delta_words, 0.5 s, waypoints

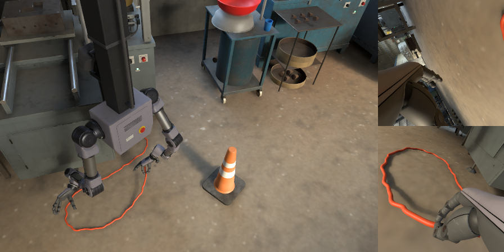R -247 1904 1303, 7 96 -27, -100 5 -6, 43, tips 21 51 118, 22 69 127, 5 150 106, -20 141 101, -44 120 87. L -722 1770 901, 26 33 -91, 96 -14 22, 96, tips 15 12 123, 26 -105 124, 5 -106 125, -16 -106 122, -40 -102 103. Base. Camera 2003, 3 72 69, 100 -4 0

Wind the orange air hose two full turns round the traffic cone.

R up 95 tipaway 0 close 15t500503498i499492498m500499500r500500500l500500500 L right 0 tipaway 0
